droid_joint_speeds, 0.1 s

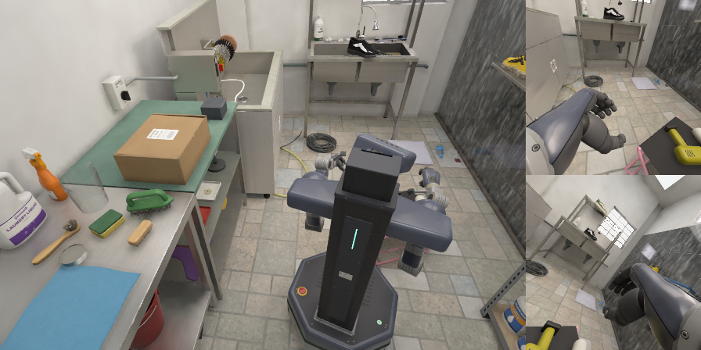R joints 26 16 -12 119 32 -56 -19, 552 -220 619, 70 14 -70, 68 14 72, 32, tips 15 23 124, 21 70 126, 4 70 125, -12 71 121, -27 73 109. L joints 4 25 3 115 17 -84 37, 544 163 583, 36 -57 -73, -90 -42 -11, 47, tips 15 -16 124, 21 -78 125, 4 -78 125, -12 -78 122, -28 -80 109. Torso joints 129. Base. Camera -794 -20 1616, 68 36 -64, 43 -90 -5

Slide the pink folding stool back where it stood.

[0.00, 0.00, 0.00, 0.00, 0.00, 0.00, 0.00, 0.66, 0.000, 0.000, 0.000, 0.000, 0.000, 0.000, 0.000, 0.000, 0.000, 0.000, 0.000, 0.000, 0.000, 0.000, 0.000, -0.05, -0.79, -0.10, -0.05, 0.31, 1.19, -0.78, 0.50, 0.000, 0.000, 0.000, 0.000, 0.000, 0.000, 0.000, 0.000, 0.000, 0.000, 0.000, 0.000, 0.000, 0.000, 0.000, 0.000, 0.000, 0.000, 0.00]
